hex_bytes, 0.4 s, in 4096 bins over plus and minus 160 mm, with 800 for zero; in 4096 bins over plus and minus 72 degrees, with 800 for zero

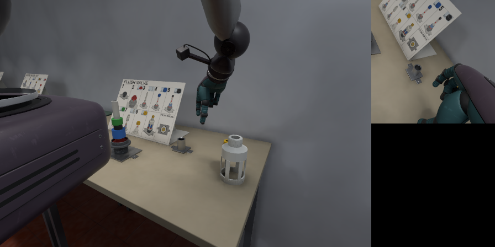R 46 156 543, -14 99 -1, -9 0 100, 43, tips 15 7 125, 15 86 125, 6 44 74, -10 40 66, -22 39 60. Base. Camera 1204, 0 32 95, 100 0 0

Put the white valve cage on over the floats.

4E860E7628097687768BB800800800800800800800800800800800800800800800800800800
